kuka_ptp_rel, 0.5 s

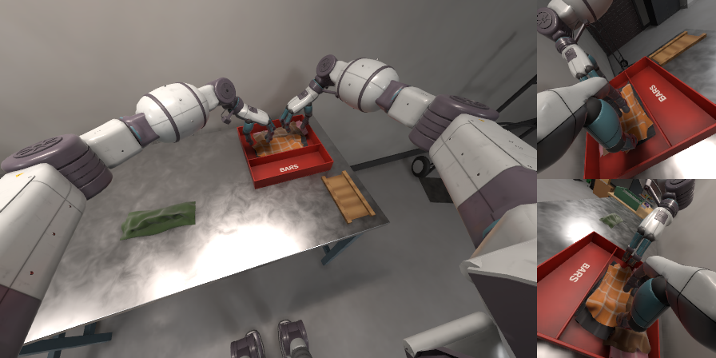R joints 86 42 -73 57 114 -77 -84, 809 -310 105, -1 3 -100, -2 100 3, 50, tips 21 23 153, 30 93 155, 6 93 154. L joints 90 17 -83 69 100 -55 -47, 766 -132 105, 0 -3 -100, -1 100 -3, 51, tips 21 -22 153, 30 -94 155, 6 -94 155. Torso joints 512. Base. Head -14 54. Camera 163 -18 673, 56 -14 -81, -25 -97 0

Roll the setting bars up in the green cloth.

R: PTP_REL {A1 0.56, A2 -0.10, A3 0.20, A4 -0.16, A5 -0.08, A6 -0.63, A7 0.36}
R: GRIP(50.1)
L: PTP_REL {A1 0.49, A2 0.88, A3 0.10, A4 1.45, A5 0.01, A6 -0.31, A7 0.84}
L: GRIP(51.8)
